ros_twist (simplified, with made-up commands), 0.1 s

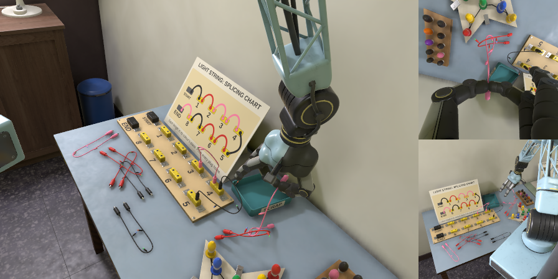R 534 -476 227, 18 3 -98, 11 99 5, 0, tips 0 -10 158, 30 95 176, 0 8 160, -30 95 176. Base. Camera -15 -559 751, 70 36 -61, 52 -85 9

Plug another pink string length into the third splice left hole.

twist: {linear: {x: -0.032, y: 0.030, z: 0.228}, angular: {x: 0.00, y: 0.00, z: 0.00}}
gripper: {position: 0.000}
thumb: {thumb_x: 0.000, thumb_y: -0.020, thumb_z: 0.020}
index: {index_x: 0.000, index_y: 0.037, index_z: -0.022}
middle: {middle_x: 0.000, middle_y: 0.040, middle_z: 0.031}
ring: {ring_x: 0.000, ring_y: 0.035, ring_z: -0.012}
cmd_vel: {linear: {x: 0.000, y: 0.000}, angular: {z: 0.00}}
